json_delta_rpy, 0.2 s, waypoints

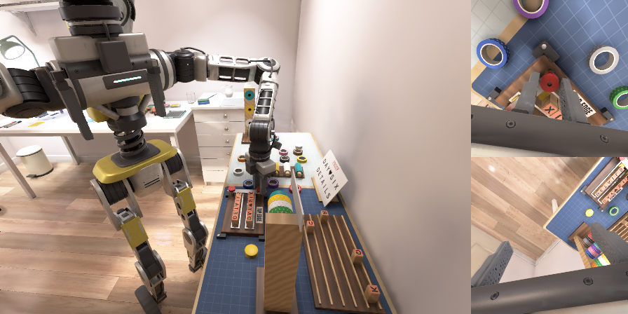R 387 -115 410, 0 0 -100, 0 100 0, 110. L 387 231 57, 0 0 -100, 95 -30 0, 29. Base. Camera 755 -224 526, -63 59 -51, 71 70 -5

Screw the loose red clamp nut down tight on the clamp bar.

{"left": {"position": {"x": 0.0, "y": -0.3, "z": 0.2}, "rotation": {"roll": 0.0, "pitch": -0.1, "yaw": 47.3}}, "base": {"forward": -1.0, "left": -0.1, "turn_left": 0.0}}
